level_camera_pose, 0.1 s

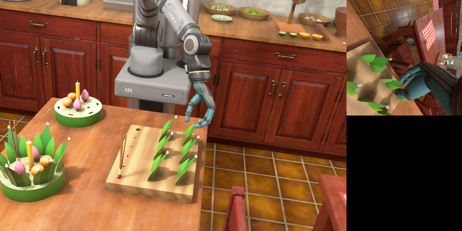R 105 537 918, -47 80 -37, 88 39 -28, 18, tips 13 24 105, 18 54 105, 4 55 106. Camera 678, 5 49 87, 100 -9 0
R526634480453580463588539472018t500500500i500500500m500500500

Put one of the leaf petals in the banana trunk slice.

R531637476457573446590539481018
